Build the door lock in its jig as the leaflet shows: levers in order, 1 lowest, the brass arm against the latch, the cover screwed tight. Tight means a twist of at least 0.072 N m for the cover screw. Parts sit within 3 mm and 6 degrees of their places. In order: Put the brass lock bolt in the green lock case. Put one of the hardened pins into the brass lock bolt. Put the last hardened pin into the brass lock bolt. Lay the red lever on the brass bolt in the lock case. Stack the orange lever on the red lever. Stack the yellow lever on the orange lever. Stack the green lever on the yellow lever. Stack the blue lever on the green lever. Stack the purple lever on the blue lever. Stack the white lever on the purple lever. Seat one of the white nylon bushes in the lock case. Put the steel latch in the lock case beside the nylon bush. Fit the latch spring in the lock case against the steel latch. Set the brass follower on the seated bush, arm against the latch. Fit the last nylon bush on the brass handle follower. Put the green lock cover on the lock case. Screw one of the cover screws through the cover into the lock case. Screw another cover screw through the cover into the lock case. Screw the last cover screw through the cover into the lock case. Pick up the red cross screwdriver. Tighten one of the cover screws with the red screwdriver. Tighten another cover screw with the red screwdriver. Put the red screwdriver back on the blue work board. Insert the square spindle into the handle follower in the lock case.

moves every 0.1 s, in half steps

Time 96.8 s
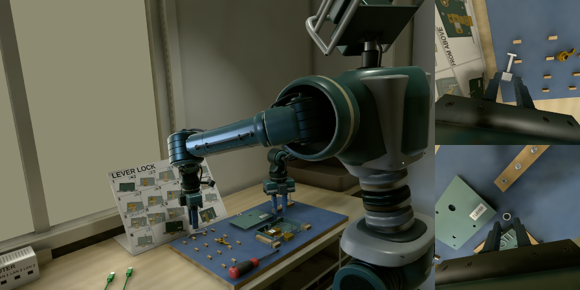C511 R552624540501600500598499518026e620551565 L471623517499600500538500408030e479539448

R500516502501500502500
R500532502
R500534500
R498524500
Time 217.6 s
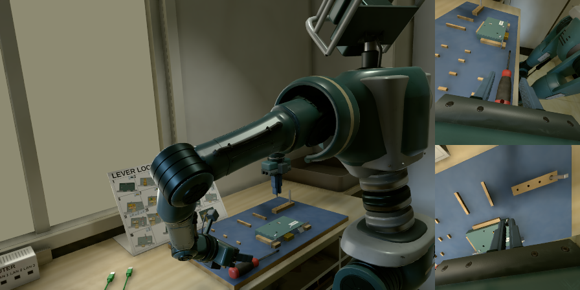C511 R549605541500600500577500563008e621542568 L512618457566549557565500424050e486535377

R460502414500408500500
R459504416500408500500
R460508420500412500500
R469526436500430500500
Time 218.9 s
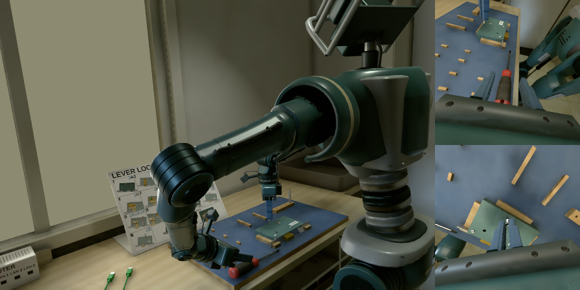C511 R539619520500600500509500600008e601548559 L512618457566549557565500424050e486535377

R502508499
R500510498500498500500
R500510500
R500510500
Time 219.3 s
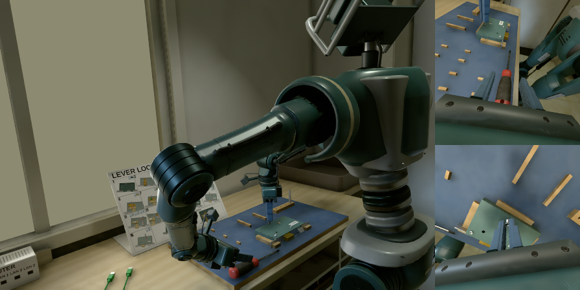C511 R539621520500600500508500600008e601549558 L512618457566549557565500424050e486535377

R500510500
R498510500
R500512500
R500512500
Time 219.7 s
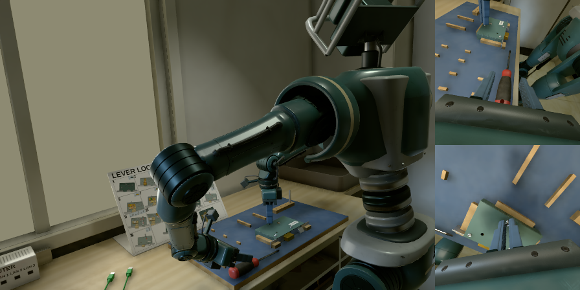C511 R539624520500600500508500600008e601550558 L512618457566549557565500424050e486535377

R500510500
R500510498
R500510498
hold
R500500500
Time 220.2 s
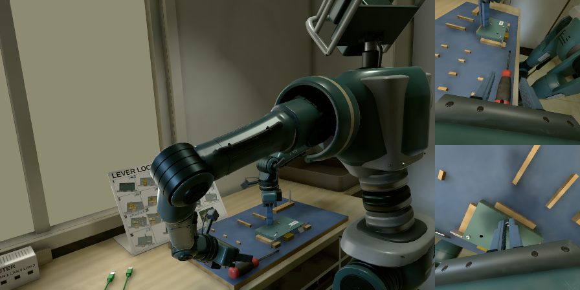C511 R539625520500600501508499600008e601551557 L512618457566549557565500424050e486535377

hold
hold
hold
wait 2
R500500498498548500500
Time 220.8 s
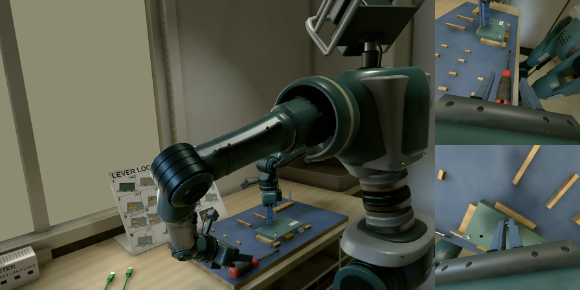C511 R539625520500600500508500600008e601551557 L512618457566549557565500424050e486535377

R500500498498596500500
R500500498498616500500
R500500498500618500500
R500500498500620500500
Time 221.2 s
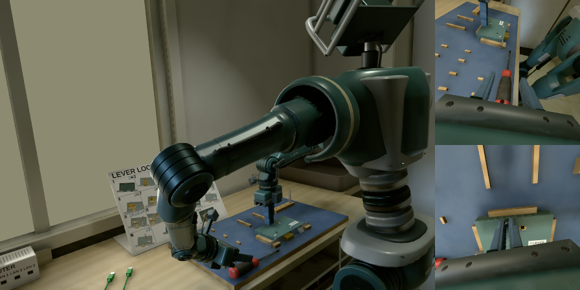C511 R539625520500600500575500566008e602556556 L512618457566549557565500424050e486535377

R500500498500616500500
R500500498498616500500
R500500498498618501500
R500500498500618502500e517536484
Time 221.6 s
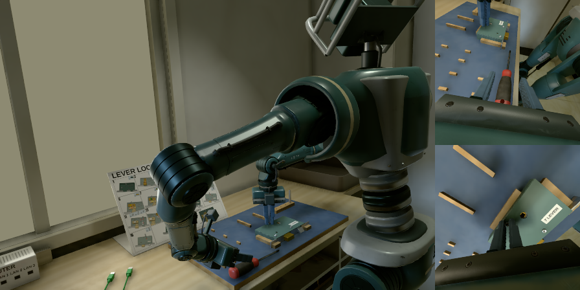C511 R539625520500600500599500486008e605561554 L512618457566549557565500424050e486535377

R500500500500616500500
R502500500498618500500
R502500499498618500500
R502500499500618500500
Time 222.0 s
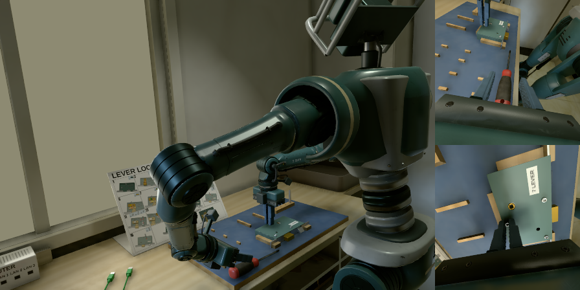C511 R539625520500600500554500416008e608568550 L512618457566549557565500424050e486535377

R502500499500618500500
R502500499498618500500
R502500499498616500500e509538465
R502500499499618498500e505530470
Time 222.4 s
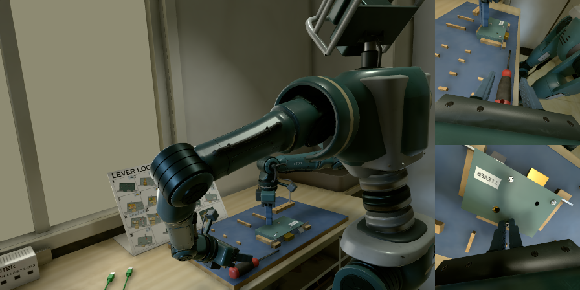C511 R539625520499600500472500404008e610575544 L512618457566549557565500424050e486535377

R502500499499618498500e502518482
R502500499498618500500e500504494
R502502499500616500500e500496502
R502502499498618500500e500498502
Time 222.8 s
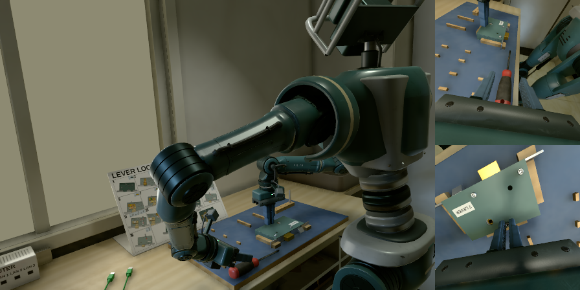C511 R539625520500600500409500459008e611577542 L512618457566549557565500424050e486535377

R502502499498618500500e499504498
R500502498498618500500e499502498
R500502498498618500500
R500502498498618500500
